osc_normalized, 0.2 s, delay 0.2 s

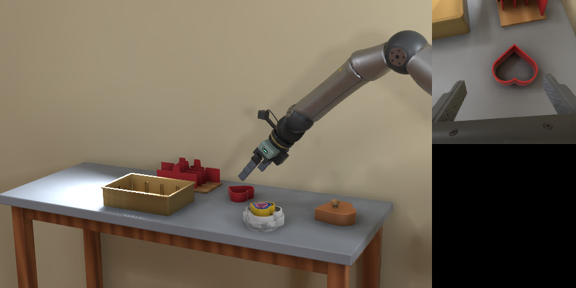R 781 -163 95, 65 -7 -76, -11 -99 0, 99. Camera 31 1522 615, 45 -86 -23, -89 -45 -1

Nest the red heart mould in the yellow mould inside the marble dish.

[0.025, -0.016, -0.031, 0.001, -0.009, -0.011, -0.79]
